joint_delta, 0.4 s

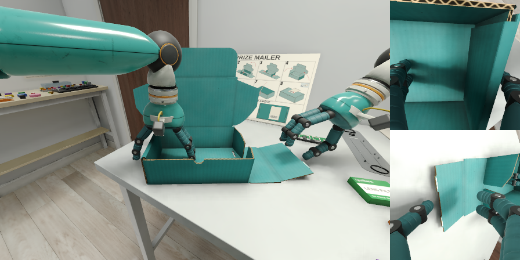R joints 47 65 -41 83 108 -73 -72, 479 -276 55, 2 59 -81, 2 81 59, 64, tips 0 -41 145, 12 40 146, -12 40 146. L joints 77 27 -67 75 71 -91 -31, 500 58 23, 0 7 -100, 4 100 7, 126, tips 0 73 145, 12 -72 148, -12 -72 147. Torso joints 485. Base. Head -3 27. Camera 198 -4 251, 89 -5 -45, -5 -100 0

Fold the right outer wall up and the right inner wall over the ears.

R495489505487506504485501t500500500i500500500m500500500 L506477476476482488513487t500500500i500507503m500501501 T499
